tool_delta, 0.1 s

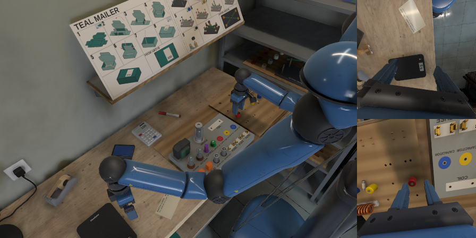R 253 972 960, 0 100 -1, -72 -1 -69, 40. L -231 834 387, 0 100 0, 40 0 -92, 94. Base. Camera 1880, -5 73 68, 100 7 0

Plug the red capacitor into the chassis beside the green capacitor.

R497487510501500500500 L500500500 B500500500
